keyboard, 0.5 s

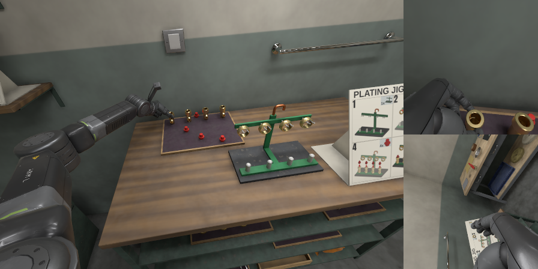R 412 -22 74, 16 -10 98, 90 43 -10, 96, tips 15 -12 123, 21 106 124, 4 106 125, -13 107 122, -28 104 102. L -184 427 725, 58 75 31, 47 0 -89, 15, tips 15 -24 125, 15 -64 126, 7 -44 64, -9 -41 57, -21 -40 52. Base. Head 33 32. Camera 1316, -4 61 79, 100 6 0

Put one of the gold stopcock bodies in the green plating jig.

L> d4 r26 s6 x15 middle 0 -1 0 ring 0 -1 -1 little 0 -1 -1
